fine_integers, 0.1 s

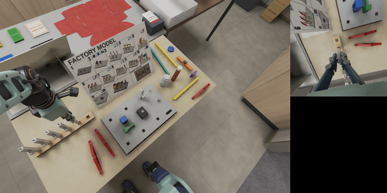R 532 47 156, 0 0 -100, -100 -2 0, 13. Base. Camera 251 -55 741, 24 -32 -92, -63 -77 10
53188,4711,15638,-22391,21993,13,1263,0,0,0

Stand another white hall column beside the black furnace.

53208,4659,15730,-22409,22006,38,0,-1,-11,0
